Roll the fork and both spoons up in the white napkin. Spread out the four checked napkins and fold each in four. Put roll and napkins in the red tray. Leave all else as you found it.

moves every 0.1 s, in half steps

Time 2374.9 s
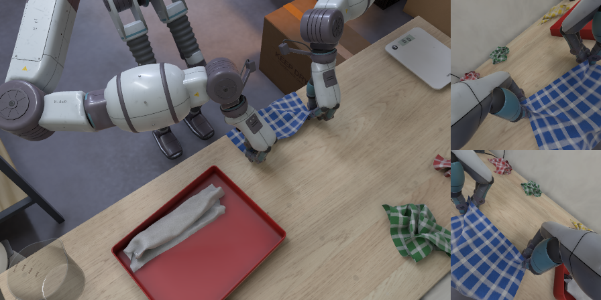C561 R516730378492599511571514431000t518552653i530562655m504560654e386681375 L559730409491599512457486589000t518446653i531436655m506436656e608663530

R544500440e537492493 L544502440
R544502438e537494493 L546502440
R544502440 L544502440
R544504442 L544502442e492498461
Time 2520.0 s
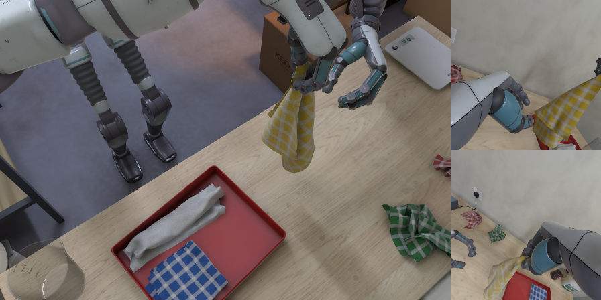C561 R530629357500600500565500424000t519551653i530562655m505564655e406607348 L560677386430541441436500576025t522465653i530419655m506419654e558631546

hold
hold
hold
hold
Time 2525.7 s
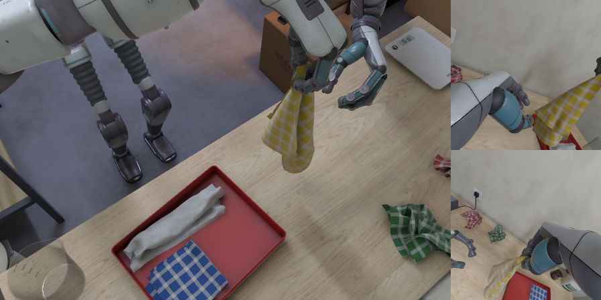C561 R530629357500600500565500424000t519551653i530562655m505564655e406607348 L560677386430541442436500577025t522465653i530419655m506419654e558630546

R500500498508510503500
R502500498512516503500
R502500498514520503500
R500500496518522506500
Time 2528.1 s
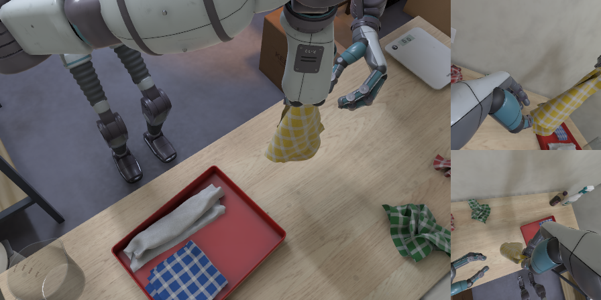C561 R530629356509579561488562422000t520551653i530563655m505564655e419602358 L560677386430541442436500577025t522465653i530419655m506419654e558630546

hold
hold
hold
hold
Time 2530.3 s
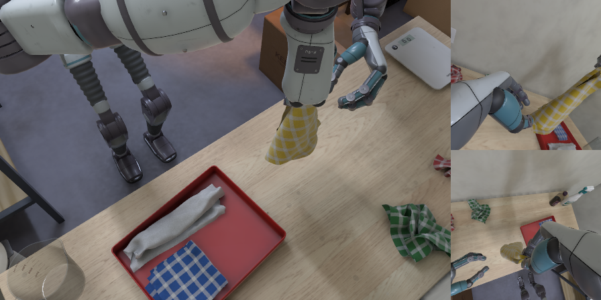C561 R531629356509579561488562422000t520551653i530563655m505564655e419602358 L560677385430541442436500577025t522465653i530419655m506419654e558630546

hold
hold
hold
hold
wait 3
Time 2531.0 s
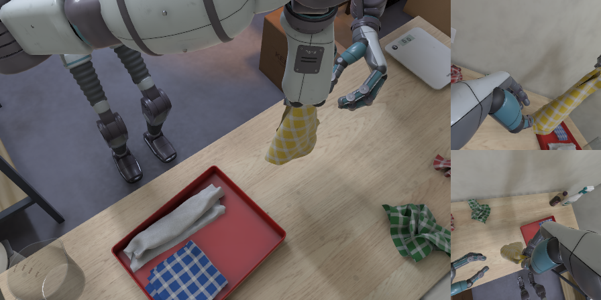C561 R531629356509579561488562422000t520551653i530563655m505564655e419602358 L560677385430541442436500577025t522465653i530419655m506419654e558630546

hold
hold
hold
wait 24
L500500500500498502500
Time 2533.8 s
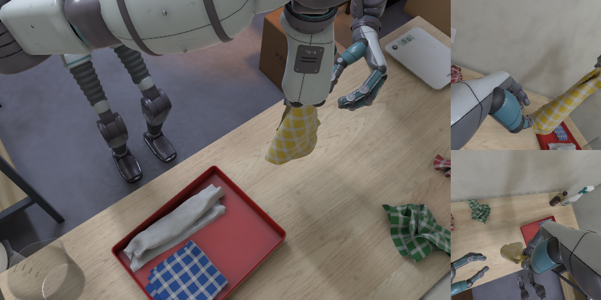C561 R531629356509579561488562422000t520551653i530563655m505564655e419602358 L560677385430541441436500577025t522465653i530419655m506419654e558630546

L494498495498492502500
L487494491496484502500
L479492484496476504500
L476492482495472506500
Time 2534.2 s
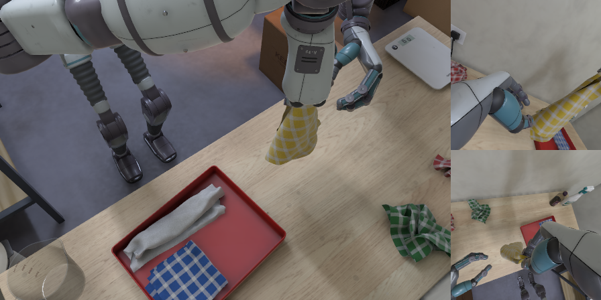C561 R531629356509579561488562422000t520551653i530563655m505564655e419602358 L557676383437538432426500568025t522465653i530419655m506419654e557629547

L474494477495468506500
L474498475494468503500e504520496
L475504471494468503500e509536487
Re502500500 L477510468496470504500e510542475
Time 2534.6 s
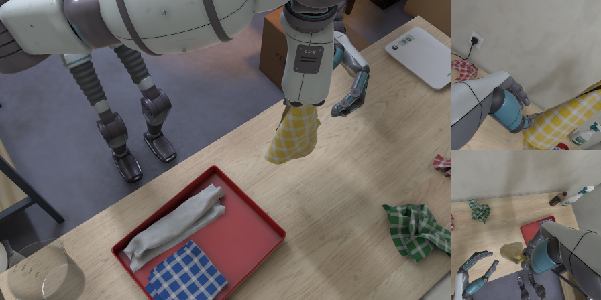C561 R530629356509579561488562422000t520551653i530563655m505564655e419602358 L553676377454533418413500549025t522465653i530419655m506419654e558632546

L479510466496474502500e511540467
Re496494502 L483510470496478502500e511536465
L490506481
hold
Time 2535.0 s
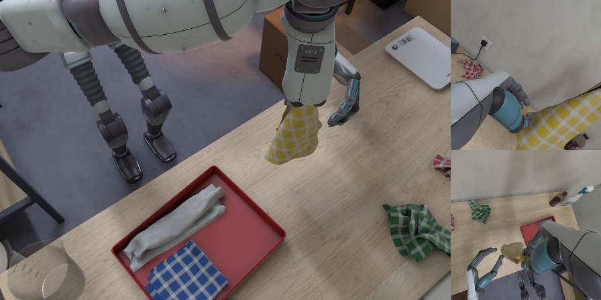C561 R531629356509579561488562422000t520551653i530563655m505564655e419601358 L550677371464531412408500538025t522465653i530419655m506419654e560638540

L498504502500498500500
hold
hold
hold
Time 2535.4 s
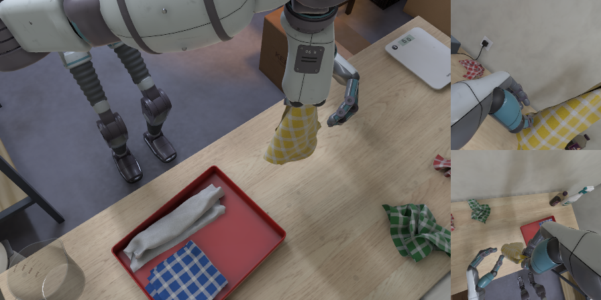C561 R531629356509579561488562422000t520551653i530563655m505564655e419601358 L550677372465531412407500537025t522465653i530419655m506419654e560638539

hold
hold
hold
hold
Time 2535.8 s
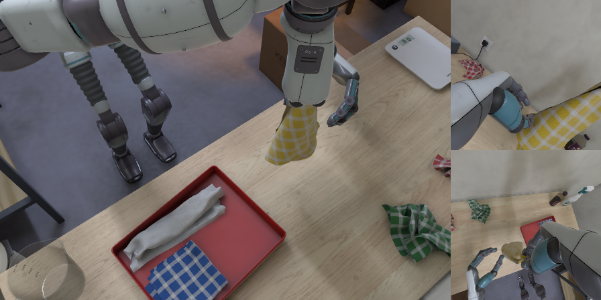C561 R530629356509579561488562422000t520551653i530563655m505564655e419601358 L550677372464531412407500537025t522465653i530419655m506419654e560638539

hold
hold
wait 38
L500500498
L502500496500502500500
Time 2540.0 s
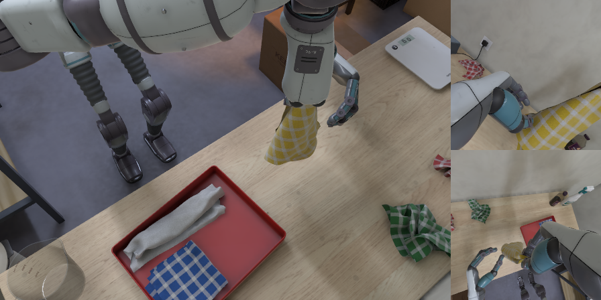C561 R531629356509579561488562422000t520551653i530563655m505564655e419601358 L550677371464531412407500537025t522465653i530419655m506419654e560638539

L505500492500504500500e500512496
L507502489500506500500
L509504487500508500500
L507504485500508500500
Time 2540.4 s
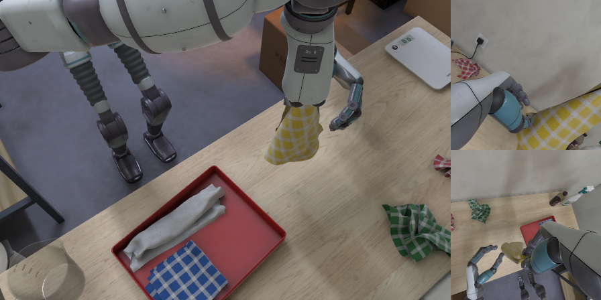C561 R531630356509579561488562422000t520551653i530563655m505564655e419601358 L551678369460531414409500542025t522465653i530419655m506419654e560640538

L505504484500508500500e503512492
L505502486500508500500e503514494
L503500488500506500500e501514490
L499498486498506500500
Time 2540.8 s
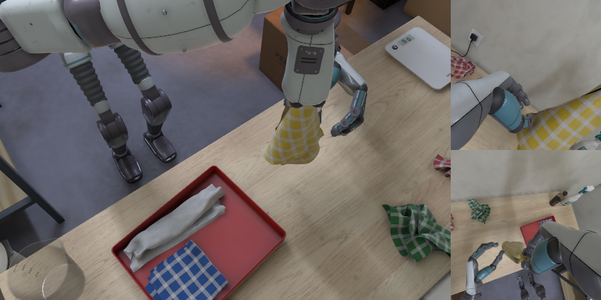C561 R531629356509579561488562422000t520551653i530563655m505564655e419601358 L552678366456531416412500547025t522465653i530419655m506419654e561642536

L495500485498508500500
L493506485500508500500
L493500485500508500500e503504490
L493500487500506500500e503506492
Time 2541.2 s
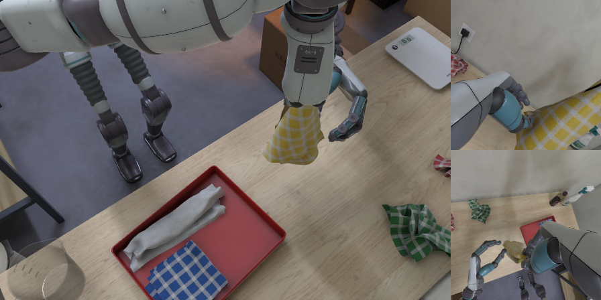C561 R530630356509579561488562422000t520551653i530563655m505564655e419601358 L550679363450531419415500552025t522465653i530419655m506419654e561643533

L495500491500504500500e501512492
hold
hold
hold
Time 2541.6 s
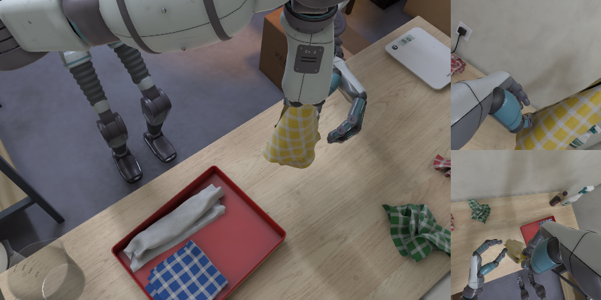C561 R530630356509579561488562422000t520551653i530563655m505564655e419601358 L550678362450531419415500553025t522465653i530419655m506419654e561644532

hold
hold
hold
hold
hold
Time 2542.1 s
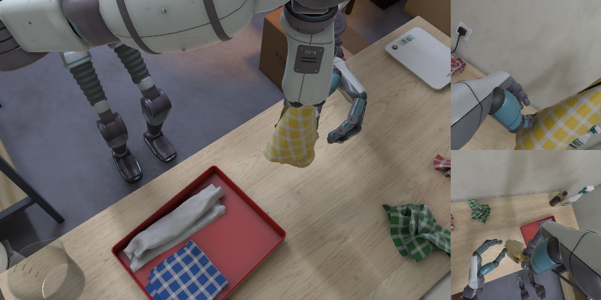C561 R530629356509579561488562422000t520551653i530563655m505564655e419601358 L550678362450531419415500553025t522465653i530419655m506419654e561644532

hold
hold
hold
hold
hold
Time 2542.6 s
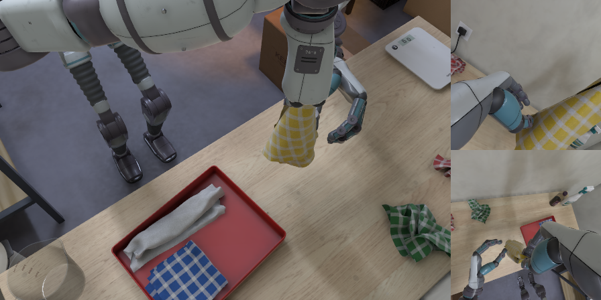C561 R531629356509579561488562422000t520551653i530563655m505564655e419601358 L550678362450531419415500553025t522465653i530419655m506419654e561644532

hold
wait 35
L494500501
L490500503
L486500503e500510504
